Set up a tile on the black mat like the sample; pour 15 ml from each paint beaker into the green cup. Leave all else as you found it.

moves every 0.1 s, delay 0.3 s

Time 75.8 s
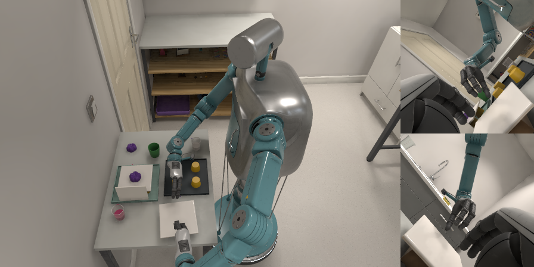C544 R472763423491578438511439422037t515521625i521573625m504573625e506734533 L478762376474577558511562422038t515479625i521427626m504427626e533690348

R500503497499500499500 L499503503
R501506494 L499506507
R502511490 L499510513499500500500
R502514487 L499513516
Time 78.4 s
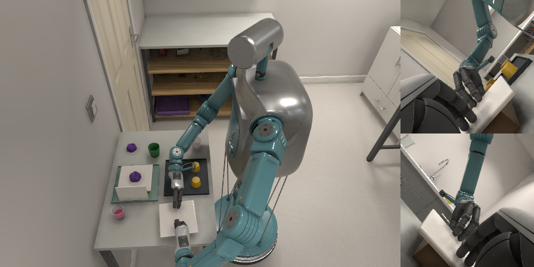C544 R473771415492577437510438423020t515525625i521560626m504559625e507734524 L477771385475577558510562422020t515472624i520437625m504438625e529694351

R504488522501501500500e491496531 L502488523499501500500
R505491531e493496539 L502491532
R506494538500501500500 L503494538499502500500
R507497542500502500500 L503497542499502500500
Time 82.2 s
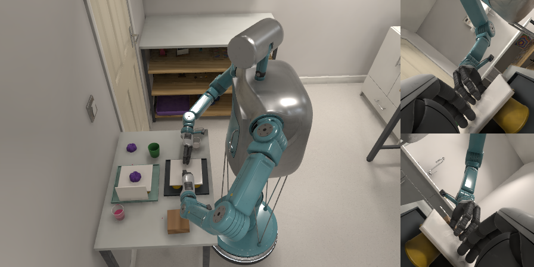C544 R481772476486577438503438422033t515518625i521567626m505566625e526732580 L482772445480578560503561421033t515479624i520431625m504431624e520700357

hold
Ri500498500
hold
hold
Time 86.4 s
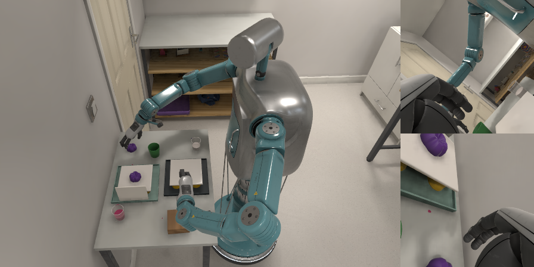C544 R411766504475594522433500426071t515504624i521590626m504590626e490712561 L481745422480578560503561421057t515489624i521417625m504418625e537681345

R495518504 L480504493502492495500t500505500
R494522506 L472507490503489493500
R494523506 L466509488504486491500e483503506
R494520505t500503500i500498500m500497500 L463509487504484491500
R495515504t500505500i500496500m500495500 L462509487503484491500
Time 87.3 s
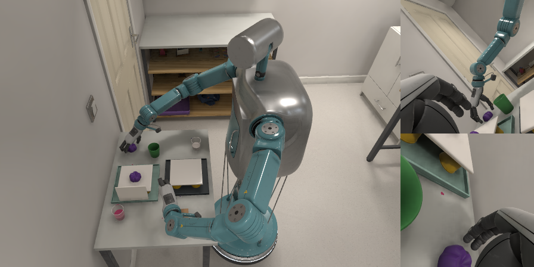C544 R407778507475594523433500426066t515506624i521588626m504588626e491715557 L462750415477577559535563431068t515494624i521412625m504412625e529684349

Rt500504500i500495500m500495500 L486503494501494497500
Rt500504500i500495500m500494500 L493502497501497499500
R500500500t500504500i500495500m500494500
Rt500504500i500495500m500494500
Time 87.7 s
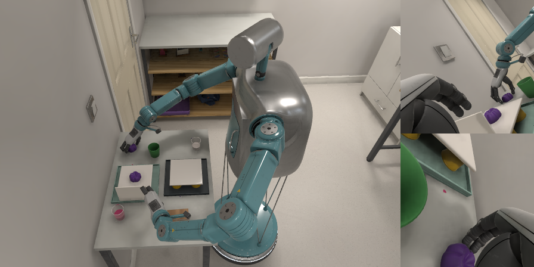C544 R407780508475594523433500426056t515511624i521582626m504582626e491716556 L449752410476577559555561442068t515494624i521412625m504412625e523686351

Rt500499500i500495500m500499500
Rt500503500i500499500m500499499
Rt500508499i500497499m500498498
R500499500t501512499i500495499m500496499 L499500500500499500500
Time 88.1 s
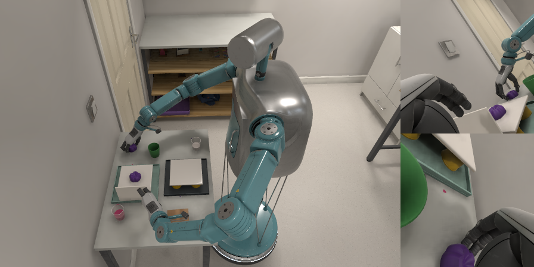C544 R407780508475594523433500426047t515514625i521577626m504575626e491716556 L447753410475577559557561444068t515494624i521412625m504412625e523687352

R500496500 L494501498500498499500
R502491499t501511498i500493499m501495499 L488503496501497498500
R507484495500498500500t500511499e499493510 L481505493502493496500
R513478491500495500500 L476506492502490493500
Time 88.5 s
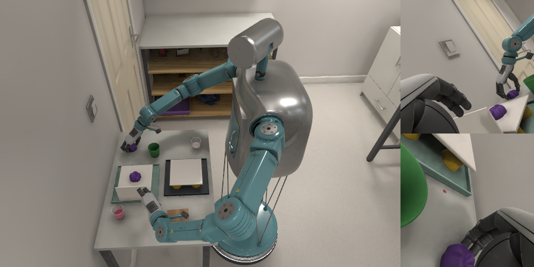C544 R407779508475594523433500426046t515515624i521577625m504575625e491716556 L446753410474577558557561445068t515494624i521412625m504412625e523687352

R522473486500492500500i499493499m500495499 L477506492503487492500
R530471481500490499500 L480505493503485491500
R535470478500488499500 L483504494504484491500
R537471476500487500500 L485503495504484491500
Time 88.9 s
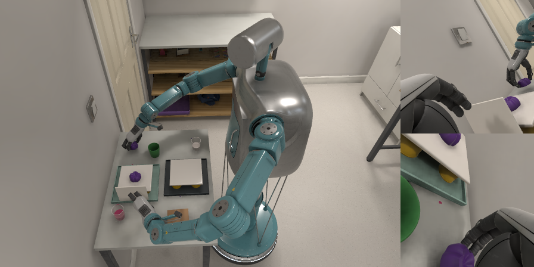C544 R411772505474594522436500423045t515515624i522576625m504575625e491713560 L438755407474577558567558453068t515494624i521412625m504412625e519688354

R539477475500487500500 L486503495503484490500
R540483474500488499500 L486503495503484490500
R542490473500488499500 L487502495504484491500
R544496472500487499500 L488503496504484491500
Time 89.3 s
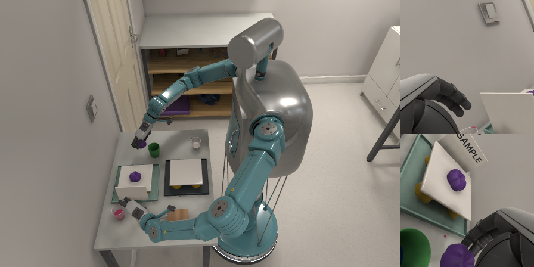C544 R426759496470594517451500413045t515515625i521576625m504575625e492711567 L431757404472578556583549474068t515494624i521412625m504412625e518690355

R545499472500487499500 L490503496504484491500
R544500472500487500500e500505494 L491502498504485491500
R541502474500488500500e499505493 L493502499503486491500
R538504476500489500500 L494501498503487491500
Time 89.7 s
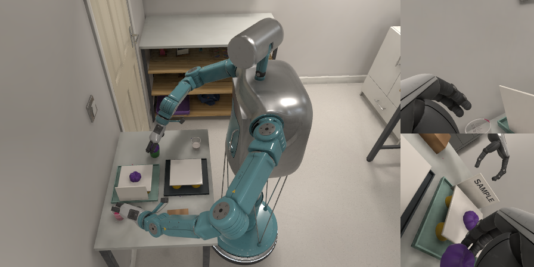C544 R444756484468594511468501405045t515515625i521576625m504575625e493712568 L425758402470579554593537498068t515494624i521412625m504412625e519692355

R538508476500489499500 L493501495503486492500
R541511474500488499500 L491500496504485492500
R540511474500488500500 L491501497504484491500
R537511476499489499500 L491500497504484491500
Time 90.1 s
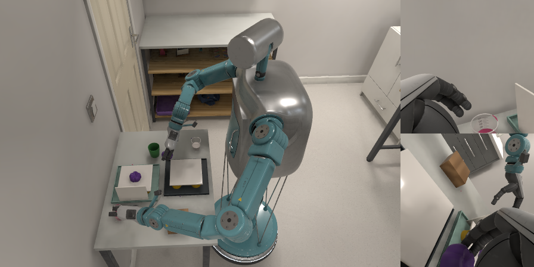C544 R461757473466594506484501401045t515515625i521576625m504575625e494715566 L422759401470580552595524518068t515494624i521412625m504412625e524703356

R529509482499492499500 L492501497503485491500
R519507488500495500500 L493501498503486492500
R510504493500497500500 L494500499502489494500
R504501497 L496501499502493495500
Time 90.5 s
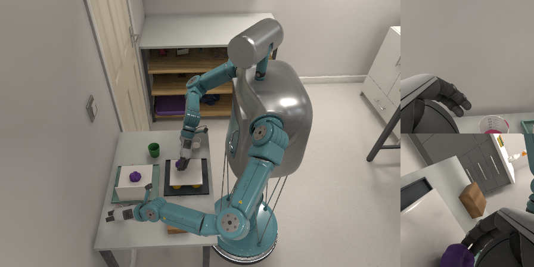C544 R478762463467594500501500400045t515515625i521576625m504575625e495720559 L419760400469581550591509541068t515494624i521412625m504412625e524710360

L498500499501496497500
hold
hold
hold
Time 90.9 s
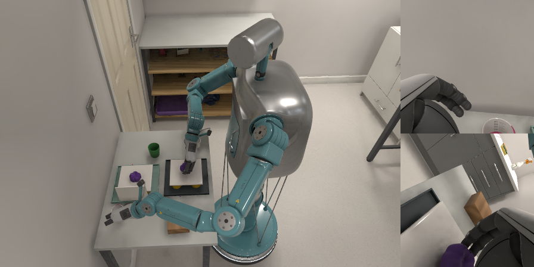C544 R482763460467594499504500400045t515515625i521576625m504575625e496722557 L417760399470582548584500554068t515494624i521412625m504412625e521712363

R500503500
R500506501500500501500
R500509501
R500511501
R500509501
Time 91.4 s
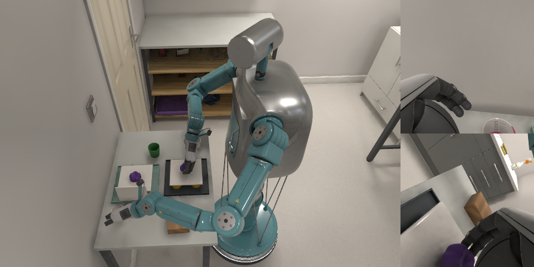C544 R482763460467594499504500400045t515515625i521576625m504575625e496722557 L417760399469582548584500554068t515494624i521412625m504412625e521712364

R499505500t501509499i500495500m500497500
R500501500t500503500i500498500m500499500
Rt500499500i500501500m500501500
Rt500498500i500501500
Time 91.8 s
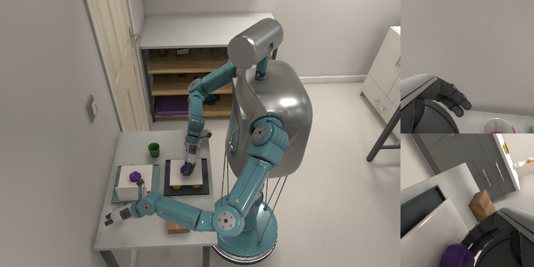C544 R482768461466594499504500400045t515515625i521576625m504575625e497724557 L417760399469582548584500554068t515494624i521412625m504412625e521712364

Rt500498500i500502500m500502500
Rt500498500i500502500m500503500
Rt500495500i500506500m500507500
Rt500494500i500508500m500509500
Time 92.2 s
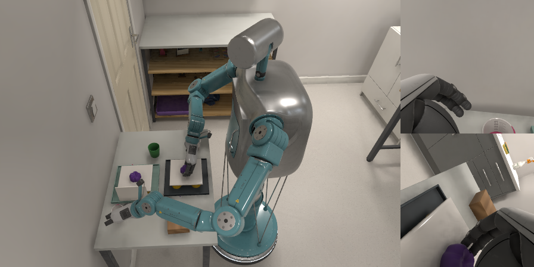C544 R482768461466594499504500400048t515513625i521578625m504576626e497724557 L417760399469582548584500554068t515494624i521412625m504412625e521712364

hold
hold
R502495500 L498504502
R504489501 L496508505
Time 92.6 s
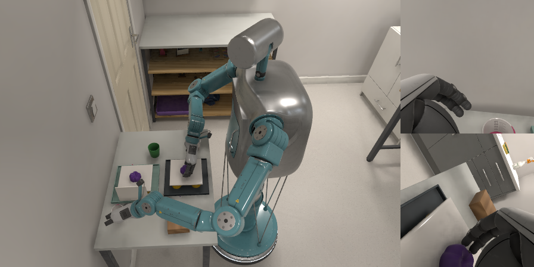C544 R482768461466594499504500400059t515509625i521583626m504583626e497724557 L417760399469582548584500554068t515494624i521412625m504412625e521712364

R505481504500501499500 L494513508
R506477509499502497500 L493517510500500501500
R504477518498504494500 L493519512
R500480529497507492500 L493519512
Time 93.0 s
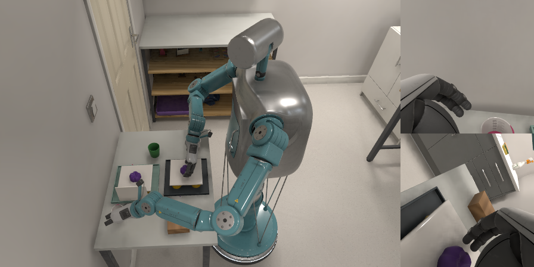C544 R483765461466594499504500400064t515507625i521586626m504586626e497723557 L416762400470582548584500554068t515494624i521412625m504412625e520713365

R496485539496509489500e509484540 L493516510
R494489544495510487500 L494514508t500495500i500503500m500503500
R492491546495511486500 L496510506t500493500i500506500m500505500
R492492547495511486500 L498507504
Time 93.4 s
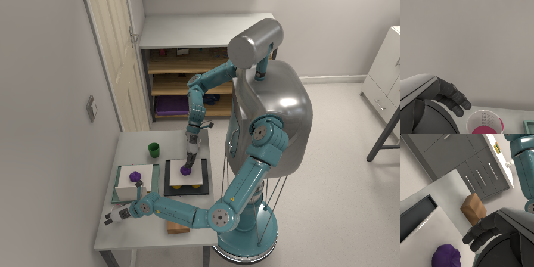C544 R484756468473596498498497400065t515507625i521586626m504586626e497720565 L413769404469582548584500554068t515494624i521412625m504412625e517718371

R492492547495511486500 L498503502t500495500i500505500m500505500
R493492547495511486500 Lt500496500i500505500m500505500
R493492547495510486500 Lt500496500i500505500m500505500
R492492548495510486500 Lt500496500i500505500m500505500
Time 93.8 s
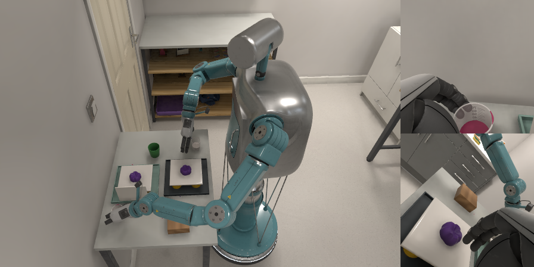C544 R482751490494600493479492403065t515507625i521586626m504586626e507709589 L411774407469582548584500554057t515488624i521418625m504416626e515720375

R492492548495511486500 Lt500496500i500505500m500505500
R492492547495511486500 Lt500496500i500505500m500506500
R493492547495511486500 Lt500496500i500505500m500506500
R493492547495511486500 Lt500501500i500499500m500506500
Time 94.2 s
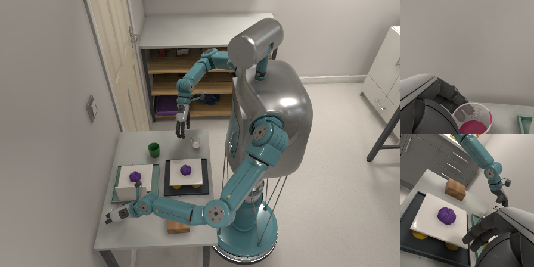C544 R479748507511598486465490407065t515507625i521586626m504586626e516701600 L411774407469582548584500554047t515484624i521423625m504422626e515720375

R493492548495511486500 Lt500498500i500502500m500501500
R493493547495511486500 Lt501490499i500506499m501502499
R494493543495510487500 Lt501482497i500511498m501504498
R495494537496508488500
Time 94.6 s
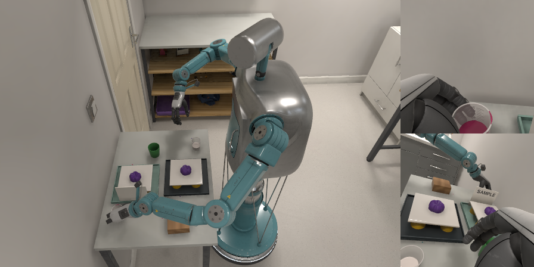C544 R476745527527593476448493415065t515507625i521586626m504586626e527692608 L411774407469582548584500554042t515483624i521426625m504428626e515720375

R496496528497506491500 Lt501483497i499511498m500506498
R498498518498504495500 Lt501484497
R499499508
R500499502500500499500
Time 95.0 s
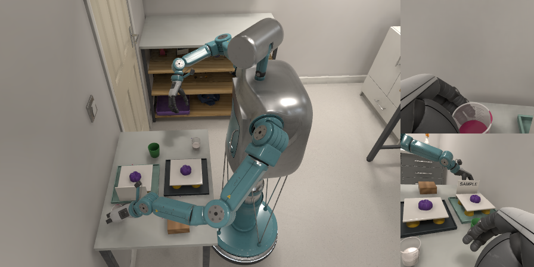C544 R474741547540584463435498424065t515507625i521586626m504586626e533686611 L411774407469582548584500554039t515481624i522427625m504428625e515720375

hold
hold
L500496500
L500491500
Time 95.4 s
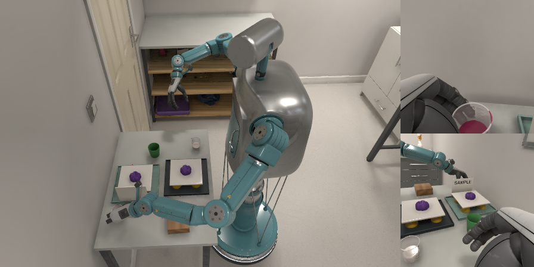C544 R474740550542582461433500426065t515507625i521586626m504586626e533686611 L411774407469582548584500554038t515481624i521428625m504428625e515720375

L500483500499502500500
L500475500499505500500
L500464500498509500500
L499457500498511500500
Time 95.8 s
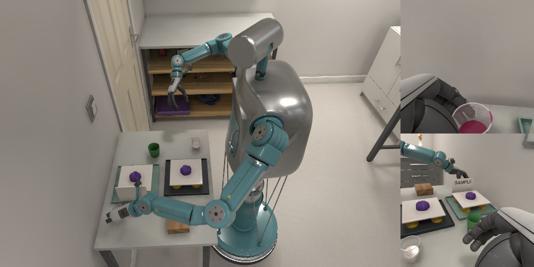C544 R473740550542582461433500426065t515507625i521586626m504586626e533686611 L411772407469582548584500554038t515481624i521428625m504428625e515719375

L500454501497513500500
L500454504497515500500t502482496i500512497m500506498
L502460512497516500500t502481496m500507498
L505469520497516500500
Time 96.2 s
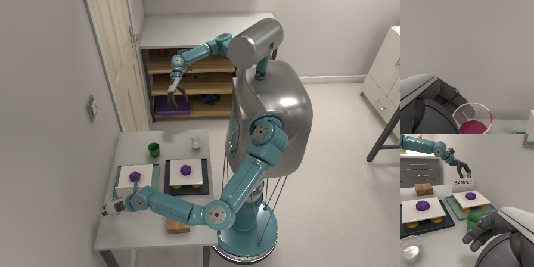C544 R473740550542582461433500426065t515507625i521586626m504586626e533686611 L411758407474583549590502544038t515481624i521428625m504428625e514712369

L508481530497516500500
L510489538497516500500e490494506
L512495545497515500500e489497509
L513498548496515501500
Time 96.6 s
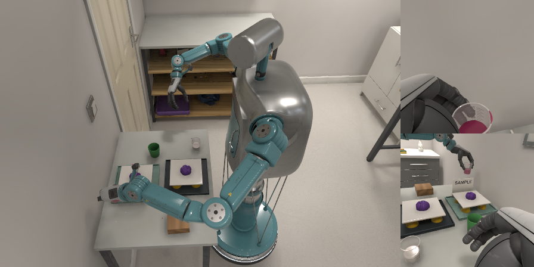C544 R473740550542582461433500426065t515507625i521586626m504586626e533686611 L412742412485586550597504523038t515481624i521428625m504428625e511704366

L513500549497516500500
L513500549497516500500
L513500549497515500500
L514500549497515500500
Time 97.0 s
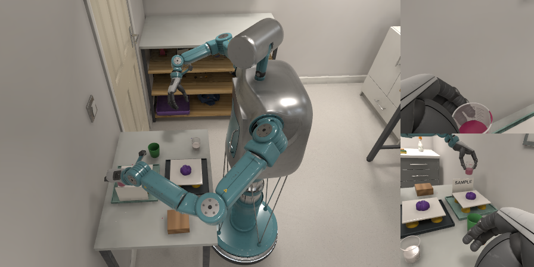C544 R473740550542582461433500426065t515507625i521586626m504586626e533686611 L418739430496588547600505500038t515481624i522428625m504428625e506703370

L513501549497516500500
L513503549497516500500
L513506548497515501500e485499527
L513510546497515501500
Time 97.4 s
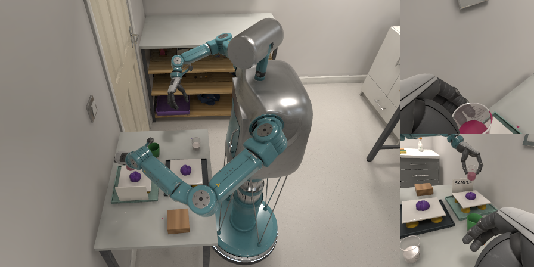C544 R473740550542582461433500426065t515507625i521586626m504586626e533686611 L423739451506590543597504477038t515481624i522428625m504428625e500704378

L513515545497515500500
L512519544497515500500
L511520541496514502500
L510518536494512503500
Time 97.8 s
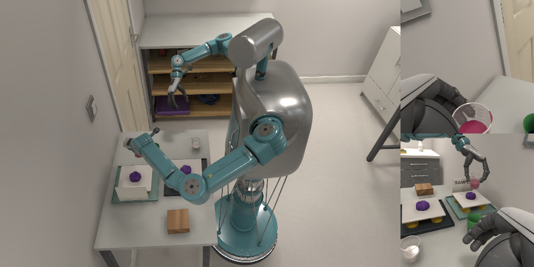C544 R473740550542582461433500426065t515507625i521586626m504586626e533686611 L429742471515592536589503455038t515481624i522428625m504428625e493704390

R500500500 L508515527492509505500
L505511519491507507500
L503508511490504509500
L502506505489501510500
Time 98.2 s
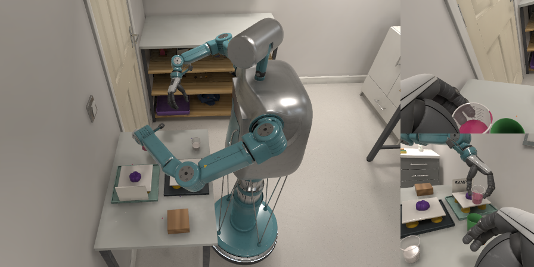C544 R473740550542582461433500426065t515507625i521586626m504586626e533686611 L434750488520595526578501438038t515481624i522428625m504428625e490706405

L502504502490500510500
L501503500491500508500
L500501500494500506500
L500501500496500504500
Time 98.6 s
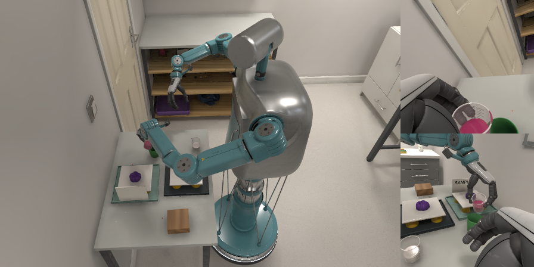C544 R473740550542582461433500426065t515507625i521586626m504586626e533686611 L435754493509599511574500433038t515481624i522428625m504428625e488705411

hold
hold
hold
hold
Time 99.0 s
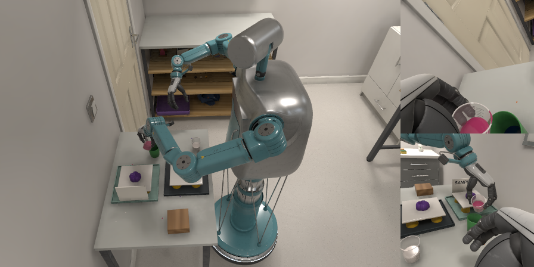C544 R473740550542582461433500426065t515507625i521586626m504586626e533686611 L435755493500600501574500433038t515481624i522428625m504428625e488704412

Lm500506499
hold
hold
hold
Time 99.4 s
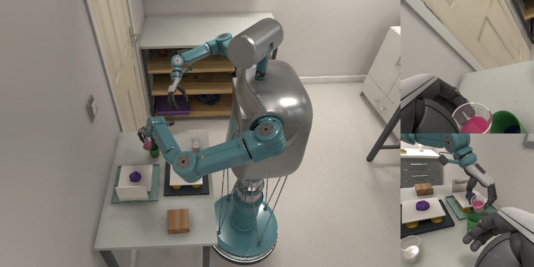C544 R473740550542582461433500426065t515507625i521586626m504586626e533686611 L435755493500600500574500433038t515481624i522428625m504428625e488704413

hold
hold
hold
hold
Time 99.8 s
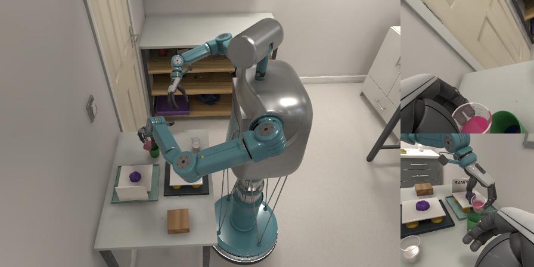C544 R473740550542582461433500426065t515507625i521586626m504586626e533686611 L435755493500600500574500433038t515481624i522428625m504428626e488704413

hold
hold
L500500500497500502500
L501500501494500505500e497494504
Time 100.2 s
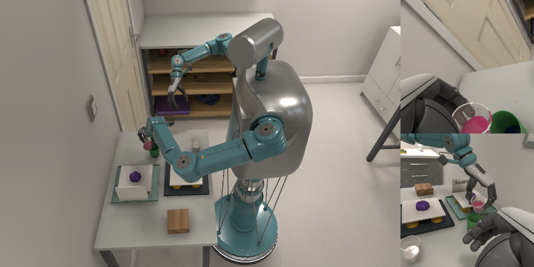C544 R473740550542582461433500426065t515507625i521586626m504586626e533686611 L435755493500600500574500433038t515481624i522428625m504428626e488704412

L502502502491501509500
L501505502490501511500
L502505502489501512500
L502505502488501512500
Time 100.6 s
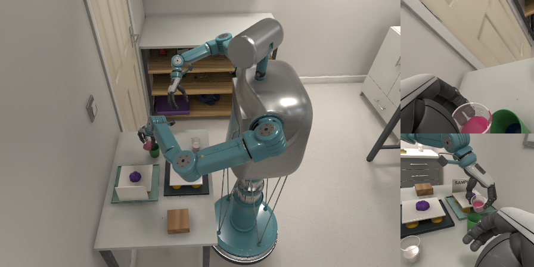C544 R473740550542582461433500426065t515507625i521586626m504586626e533686611 L435755493496600496574500433038t515481624i522428625m504428626e487703413

L502505502488500511500
L503504503488500511500
L503503503489500511500
L502502503490500510500
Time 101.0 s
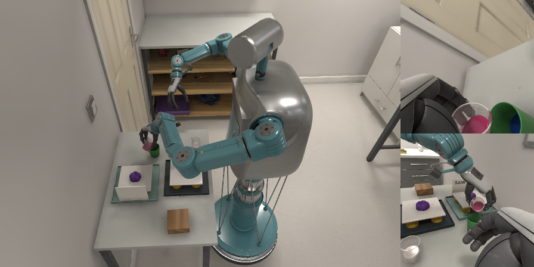C544 R473740550542582461433500426065t515507625i521586626m504586626e533686611 L435757493480596480573501431038t515481624i522428625m504428626e487703417

L502503502491500508500
L502503501492500506500e505509510
L502502501493500506500
L501502501493500506500e506510509
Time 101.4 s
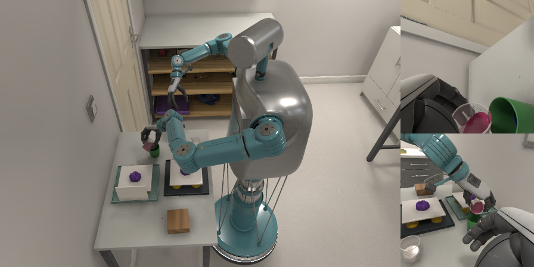C544 R473740550542582461433500426065t515507625i521586626m504586626e533686611 L435758494466587465573501431038t515481624i522428625m504428626e487703424

L502502503493500507500
L502502502494500506500
L502501502495500505500
L501501501496500504500
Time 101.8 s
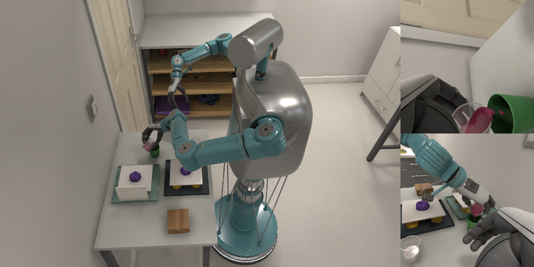C544 R473740550542582461433500426065t515507625i521586626m504586626e533686611 L436759494458579456572500431038t515481624i522428625m504428626e489707428

hold
hold
hold
hold
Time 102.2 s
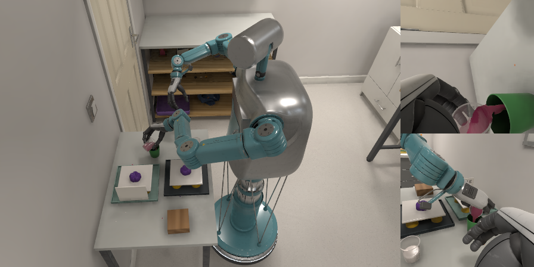C544 R473740550542582461433500426065t515507625i521586626m504586626e533686611 L436760494452572450573500431038t515481624i522428625m504428626e490708432

hold
hold
hold
L499500499501500498500
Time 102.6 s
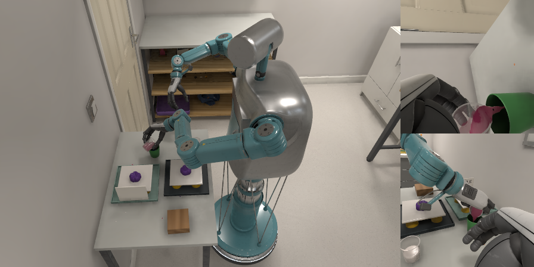C544 R473740550542582461433500426065t515507625i521586626m504586626e533686611 L436760494452572450573500431038t515481624i522428625m504428626e490708432

L498498498506500494500
L497497497510500491500
L497496497512500489500
L497496497513500488500
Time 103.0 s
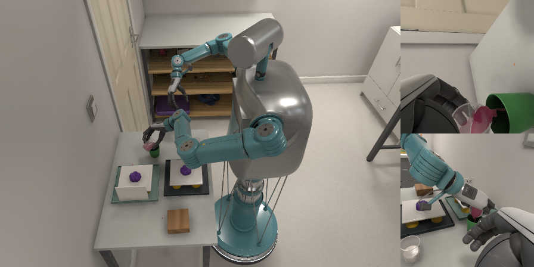C544 R473740550542582461433500426065t515507625i521586626m504586626e533686611 L436760494453573450573500431038t515481624i522428625m504428626e490708432

L497496497514500487500
L497496496514500487500
L497495497514500487500
L497495497514499487500
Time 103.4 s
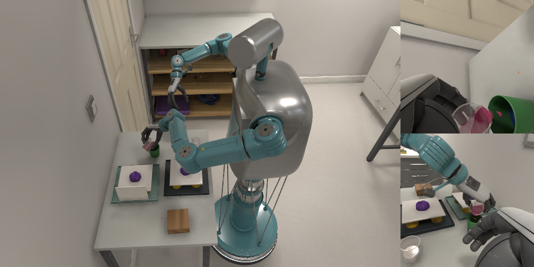C544 R473740550542582461433500426065t515507625i521586626m504586626e533686611 L435759494467588466573501431038t515481624i522428625m504428626e489707423

L498494498514499487500e499497487
L498493498513499487500
L498495498511499489500
L499499498508499492500
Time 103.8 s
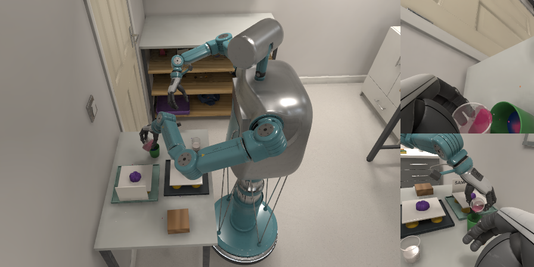C544 R473740550542582461433500426065t515507625i521586626m504586626e533686611 L435757493482597482573501432038t515481624i522428625m504428626e489708417

L499500499504500495500
hold
hold
hold
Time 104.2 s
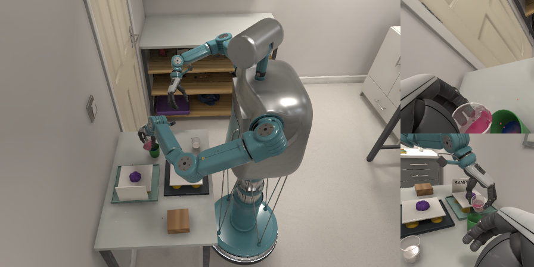C544 R473740550542582461433500426065t515507625i521586626m504586626e533686611 L435755493499600499574500433038t515481624i522428625m504428626e489707414

hold
hold
hold
Lt500481496
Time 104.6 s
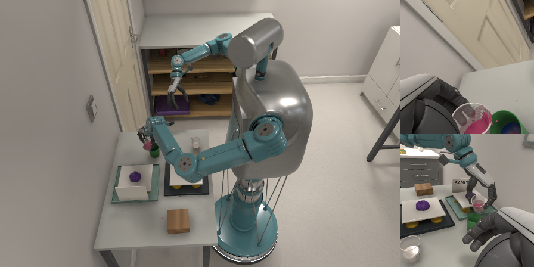C544 R473740550542582461433500426065t515507625i521586626m504586626e533686611 L435755493500600500574500433038t515481624i522428625m504428626e489707414

hold
hold
hold
hold
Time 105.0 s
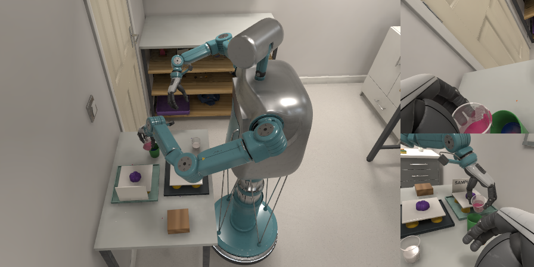C544 R473740550542582461433500426065t515507625i521586626m504586626e533686611 L435755493500600500574500433038t515481624i522428625m504428626e489707414

hold
hold
hold
hold
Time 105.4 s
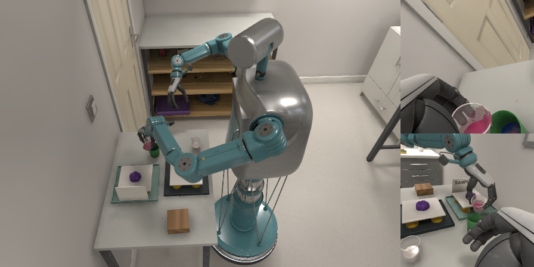C544 R473740550542582461433500426065t515507625i521586626m504586626e533686611 L435755493500600500574500433038t514481624i522428625m504428626e489707414

hold
Lt502481496m501506498
L500500500501500500500
L500500500502500499500
